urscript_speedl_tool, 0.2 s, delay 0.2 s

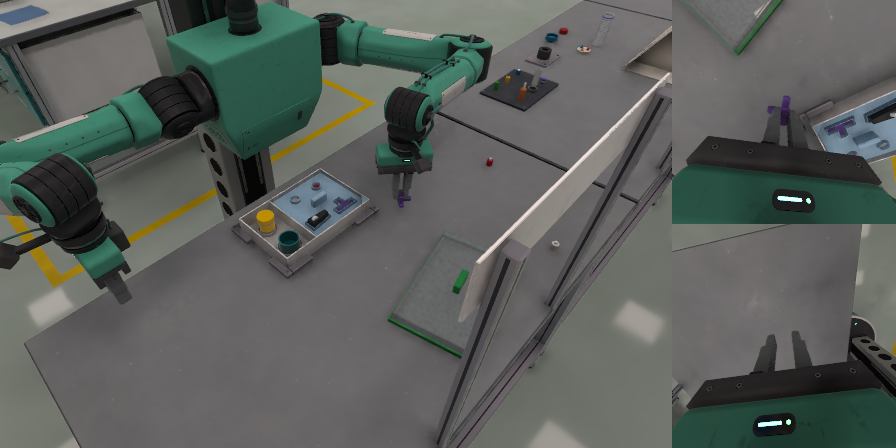R -360 565 422, 0 100 0, -70 0 71, 23. L 124 660 745, 0 100 0, -100 0 -8, 11. Base. Camera 749, -2 71 70, 100 3 0

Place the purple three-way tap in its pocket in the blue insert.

speedl(in_tool([0.000, 0.000, 0.000, 0.00, 0.00, 0.00]), a=5) # right
rq_move(201) # right
speedl(in_tool([-0.029, 0.056, -0.003, -0.02, -0.02, -1.16]), a=5) # left
rq_move(232) # left
set_base([0.000, 0.000, 0.00])
